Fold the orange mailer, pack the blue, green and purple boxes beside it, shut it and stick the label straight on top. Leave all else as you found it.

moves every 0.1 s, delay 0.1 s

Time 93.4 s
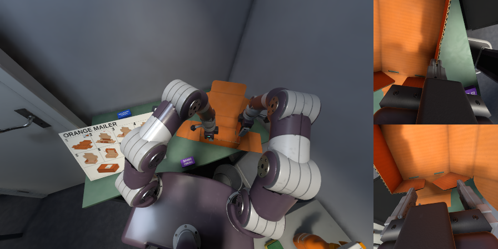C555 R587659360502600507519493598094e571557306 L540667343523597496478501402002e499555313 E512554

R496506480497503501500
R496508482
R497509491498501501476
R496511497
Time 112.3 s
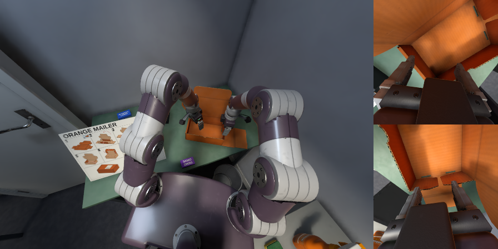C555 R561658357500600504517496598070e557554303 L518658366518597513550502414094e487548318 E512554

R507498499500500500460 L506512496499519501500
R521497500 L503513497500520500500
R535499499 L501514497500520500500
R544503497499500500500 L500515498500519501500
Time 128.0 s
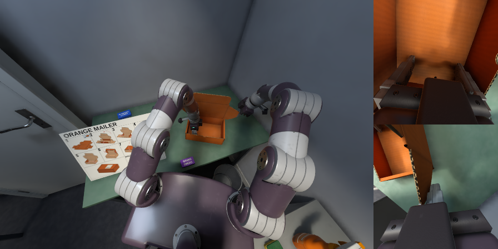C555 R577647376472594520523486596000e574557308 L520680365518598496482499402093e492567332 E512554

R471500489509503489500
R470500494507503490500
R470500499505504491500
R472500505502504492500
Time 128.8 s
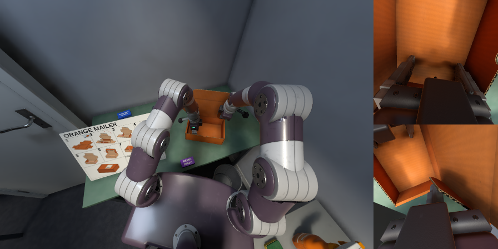C555 R555647375502595532527468591000e554550304 L520680366518598496482499402093e492567332 E512554

R491500527500502496500
R497500525
R500501521
R502501515
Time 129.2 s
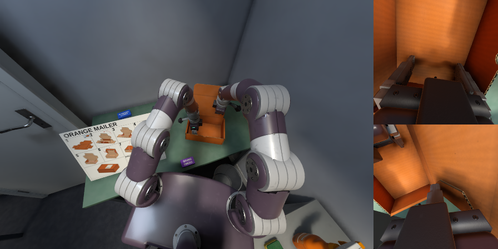C555 R553647384507595531528468591000e552555310 L520680365518598496482499402093e492567332 E512554

R500500507501500500500
R498499493
R498499480501500501500
R504500471501498504500
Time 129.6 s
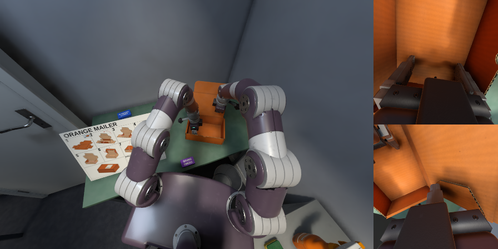C555 R552647384507595531528468591000e551553308 L520680365518598496482499402093e492567332 E512554

R513501470501496507500 L500511499
R521500475502495508500 L499499499501501498500
R525500482501495508500 L498483500502501497500
R525500488499496507500 L498464502502501496500
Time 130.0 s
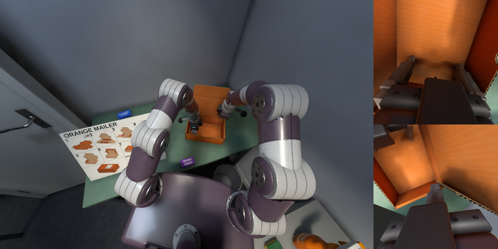C555 R558647372497594534526468591000e558547299 L520679364519598496482499402094e490564330 E512554

R521499492497497507500 L496450502502501496460
R518498497497497506500 L491449503501500496460
R515500499496498505500 L485454506501500496460
R507506489493498503500 L472468511500500496460
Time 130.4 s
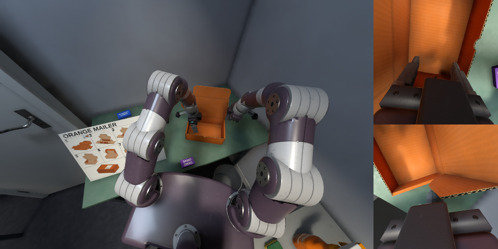C555 R566647370487594531524473593000e564548300 L518663366524597498481503402058e485554324 E512554

R498511477490498502540 L460482515500500496460
R493517469489499502540 L453491517501501496481
R491521468488499502540 L451493517501501497500
R492522478488498502540 L451494517501500497500
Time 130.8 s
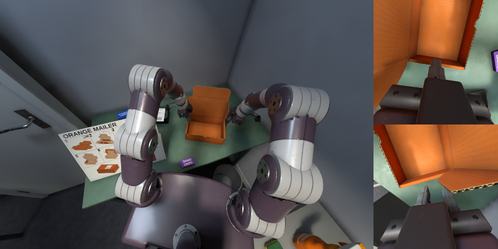C555 R567653361482597517523488597054e566550301 L501653372531595499481506402000e472550324 E512554

R493520489489498501538 L455494519501500497500
R496515497493499501500 L465494528501500497500
R498511499 L477494537501500497500
R499510499 L492494544504500497500
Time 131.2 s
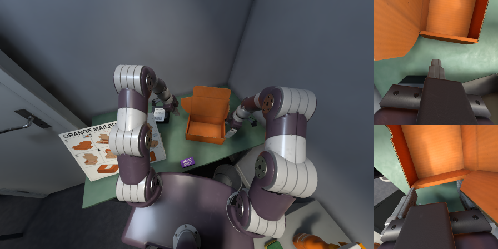C555 R564660357480598504521501598093e566555306 L485651383536593500481507402000e463554329 E512554

R499511499 L505494546507500497500
R499510498 L520494539508500496500
L531496529506500496500
L533498514
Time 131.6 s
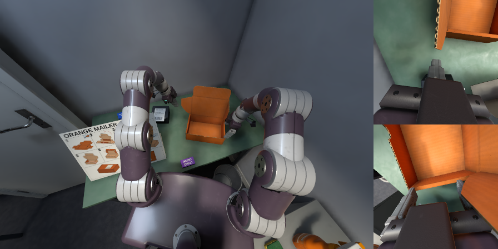C555 R564661358479598504521500598093e567556307 L489649400541591507481516403000e465562337 E512554

L528499501500500499500
L517499497
hold
hold
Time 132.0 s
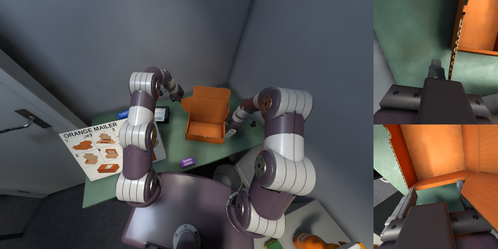C555 R564661358479598504521500598093e567556307 L498648402542591508481517403000e468563337 E512554

hold
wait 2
L500499499
hold
hold
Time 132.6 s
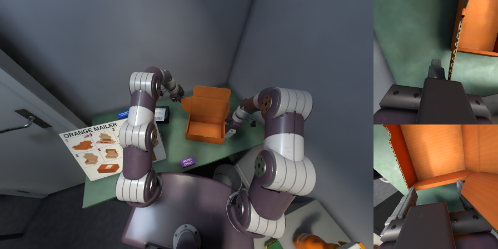C555 R564661358479598504521500598093e567556307 L498648401542590508481517403000e468563337 E512554

hold
R499511498 L495499488497499501500
R499512498 L490499476494498503500
R500513498 L492499471496497505500
L499500472500497507500
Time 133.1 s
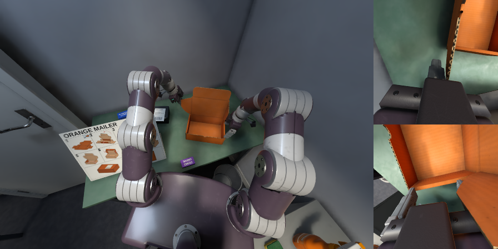C555 R564661358479598504521500598093e567556308 L495648396540592504483512402000e468558333 E512554

L506500472504497508500
L513500473508497508500
L519500475511497507500
L524500479512496507500
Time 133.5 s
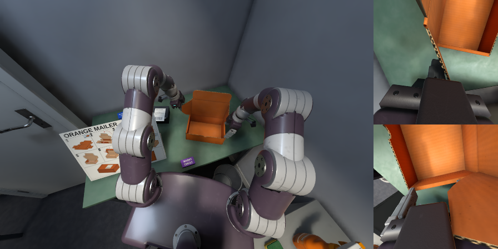C555 R565661358479598504521500598093e567556308 L498648384529595514486519403000e473548323 E512554

L526500484510496507500
L527499488508496506500
L529500494504496506500
L530500500502496506500
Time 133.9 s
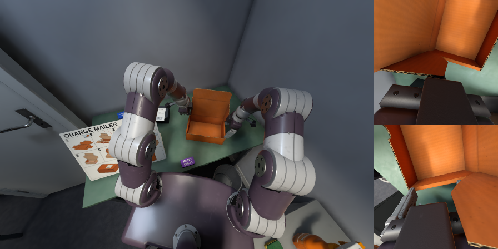C555 R565661358479598504521500598093e567556308 L506648379520594528489531405000e479545317 E512554

L529500507501496507500
L526499512501497506500
L522499518501497505500
L517500521501498504500
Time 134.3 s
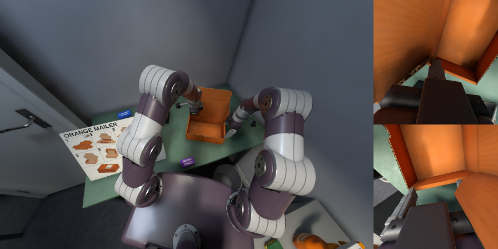C555 R565661358479598504521500598093e567556308 L518648381508595531491532406000e489549318 E512554

L511500521
L506500519
L503500514
L502500506
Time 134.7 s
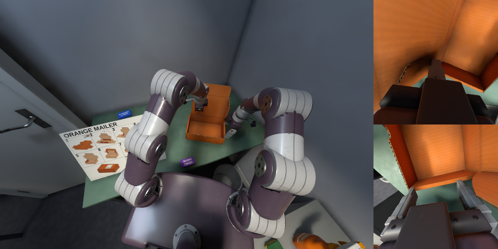C555 R565661358479598504521500598093e567556308 L522648389505595532492532406000e492553322 E512554

L499500492
L494500479500500499500
L485500474500502496500
L476500476499504493500
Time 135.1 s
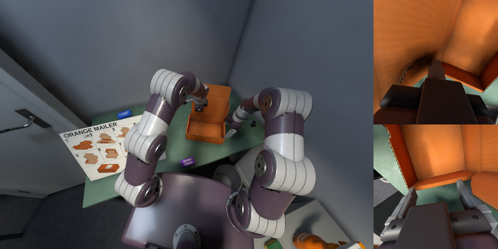C555 R564661358478598504521500598093e567556308 L521648384506595532492532406000e489549318 E512554

L470500485498505492500
L468501493498505493500
L472501500496504494500
L478501504495503495500
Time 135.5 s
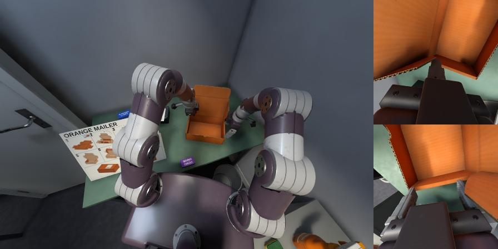C555 R564661358478598504521500598093e567556308 L509648378519594529489532406000e479545316 E512554

L483500507494503496500
L487500507495502497500
L492500505497501498500
hold
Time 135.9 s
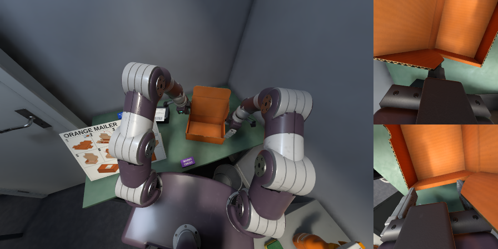C555 R564661358478598504521500598093e567556308 L502648381525594522487525404000e475546319 E512554

hold
hold
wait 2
L501501502
hold
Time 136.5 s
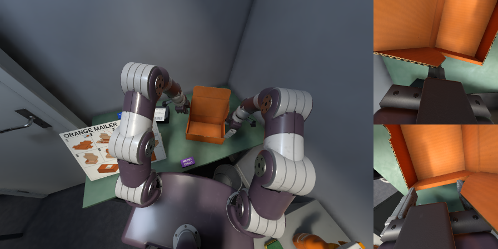C555 R564661358478598504521500598093e567556308 L502648381526594521487525404000e475546320 E512554

hold
hold
R500506498499499496500 L488500502
R501499498499499494500 L473500504499499501500
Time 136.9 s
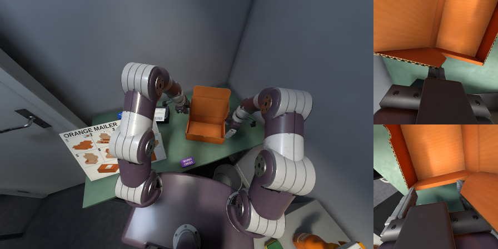C555 R564661358479598504521500598093e567556308 L502648381526594521487525404000e474546320 E512554

R505491495499499493500 L461500503496493503500
R510485492499498493500 L454500501493486505540
R516484489499498493500 L452499499491482507540
R519490487499499494500 L451499499490482508540
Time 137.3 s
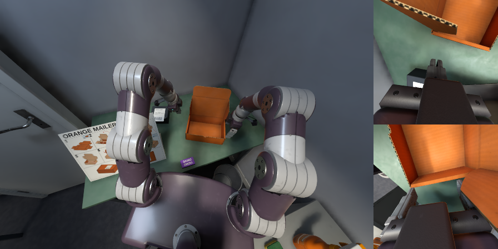C555 R567657355487599502519500598093e565552303 L485648382519597517499518402034e467546320 E512554

R522493487499499494500 L451501500490482508530
R522495487498499494500 L452501500490481508500
R518496489499499494500 L460500499490481508500
R513497492499499494500 L471500497491483507500
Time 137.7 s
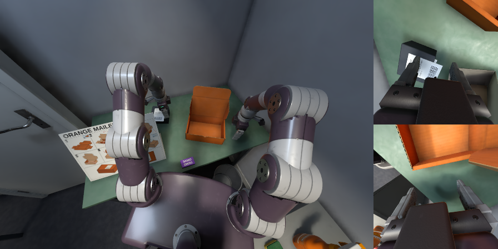C555 R575655350495600501518500598093e566550301 L467648382507599508520506402070e463548323 E512554

R508498495499499496500 L484499498495489505500
hold
hold
hold
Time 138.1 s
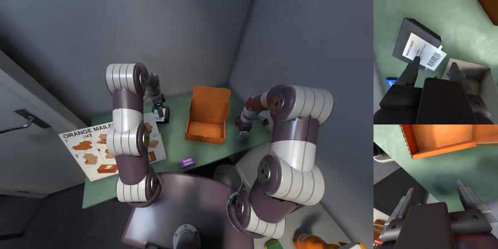C555 R578654348500600499517501599093e567549299 L459648382500600500536500407070e461550325 E512554

L500500499
hold
R500500498 L500500498
R500499497
L500499498
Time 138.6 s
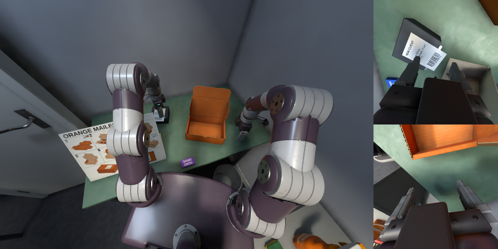C555 R578654348500600499517501599093e567549299 L459649381500600500536500407070e461550325 E512554

hold
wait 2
R500498499 L500498499
R500494499e500494502 L500493499e500493503
R500486499e500486502 L500486499e500486503
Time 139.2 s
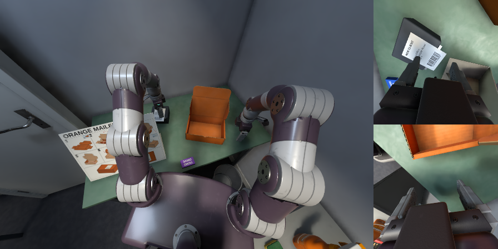C555 R578654348500600499517501599093e566548299 L459648381500600500536500407070e461548325 E512554

R500479499e500479502 L500479499e500480503
R500475498e500476501 L500475498e500477501
R500470499e500473499 L500469499e500473500
R500470499e500474499 L500469499e500475500
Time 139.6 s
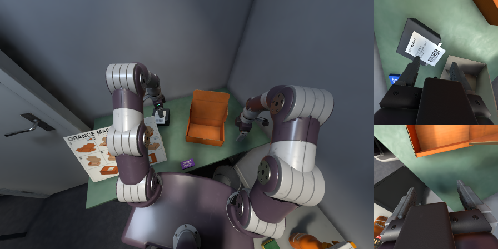C555 R578654348500600499517501599093e566547299 L459648381500600500536500407070e461548325 E512554

R500473500e500476500 L500473499e500477500
R500478499e500479501 L500477499e500479502
R500477499e500478501 L500477499e500479502
R500476499e500478500 L500476499e500479501
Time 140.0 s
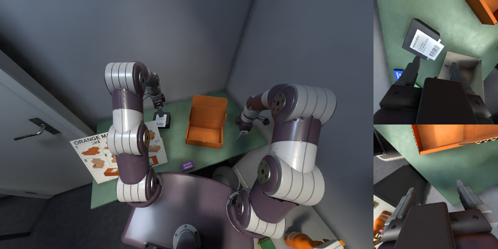C555 R578653348500600499517501599093e566548299 L459647381500600500536500407070e461548324 E512554

R500478499e500480501 L500478499e500480502
R500478499e500479501 L500478499e500480502
R500479499e500479502 L500479499e500480502
R500480499e500480502 L500480499e500480503
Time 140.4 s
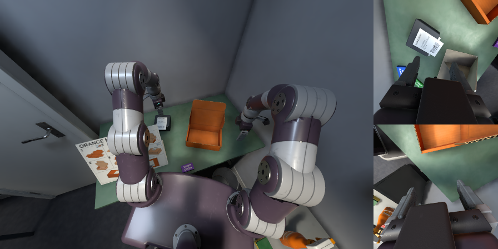C555 R578652348500600500517500599093e566548299 L459647381500600500536500407070e461548324 E512554

R500485499e501483504 L500485499e500483504
R500492499 L500491499e500491503
hold
hold
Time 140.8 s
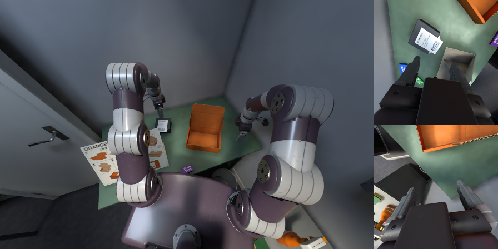C555 R578655348500600499517501599093e567549300 L459649381500600500536500407070e461549325 E512554

hold
hold
L500499498
B502506493
B506519478
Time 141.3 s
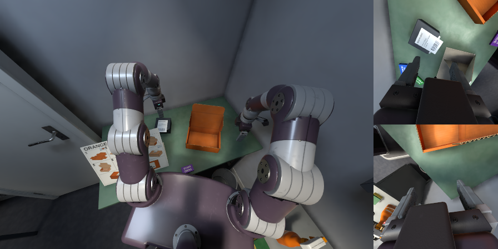C555 R578654348500600499517501599093e567548299 L459648381500600500536500407070e461549325 E512554

B511533462
B514541454
B513539457
B509526471
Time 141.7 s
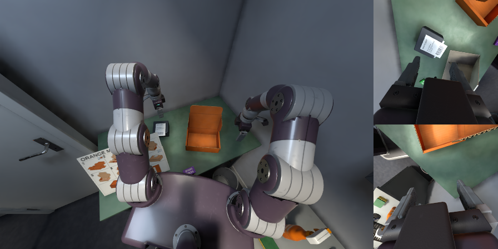C555 R578654348500600499517501599093e565549300 L459649382500600500536500407070e460549327 E512554

L504497497500500500500
hold
hold
L500498498
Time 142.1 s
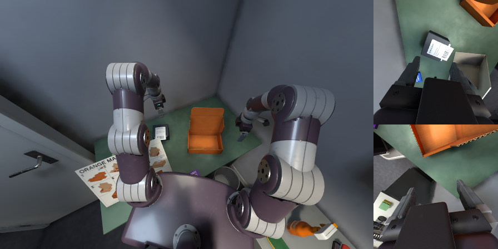C555 R579654348500600500517500599093e567548299 L460648381500600500536500407070e461549325 E512554

hold
hold
hold
hold
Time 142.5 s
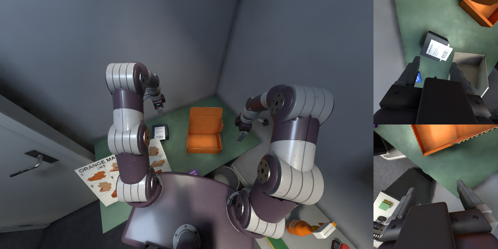C555 R579654348500600499517501599093e567548299 L460649381500600500536500407070e461549325 E512554

hold
R501499498
L499500499500500500512
L489506499500499500500
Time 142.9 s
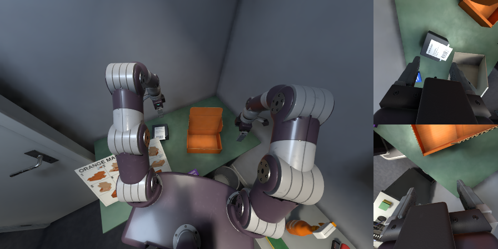C555 R578654348500600500517500599093e566548300 L459648381500600500536500407070e460549325 E512554

L476513497500498500500
L464520496500497500500
R499499499 L457524495500496500500
L454526495
